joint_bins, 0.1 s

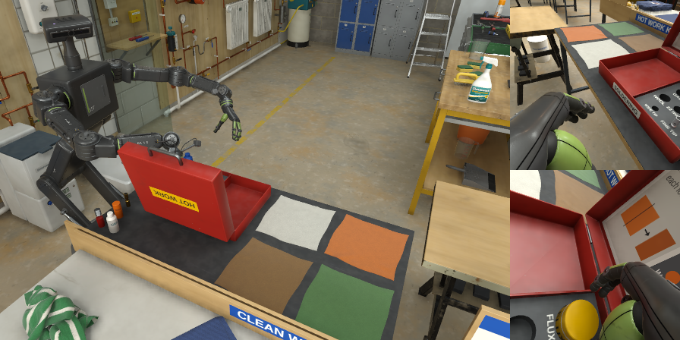R joints 77 28 -85 68 43 -82 90, 649 -245 100, 0 1 -100, 70 -72 0, 67, tips 15 6 125, 24 88 125, 6 87 125, -10 40 66, -22 39 60. L joints 75 39 -79 55 120 -51 -5, 642 189 149, -19 -58 -79, -96 29 2, 96, tips 15 12 123, 21 -106 124, 4 -106 125, -13 -107 122, -28 -104 102. Torso joints 430. Base. Camera 1242 -1271 996, -24 79 -56, 95 30 1

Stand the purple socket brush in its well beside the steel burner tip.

132 128 123 131 132 128 130 161 128 132 128 128 123 128 128 123 128 128 128 128 128 128 128 128 128 128 128 128 128 128 255 128 128 128 128 128 128 128 128 128 128 128 128 128 128 128 129 128 128 128
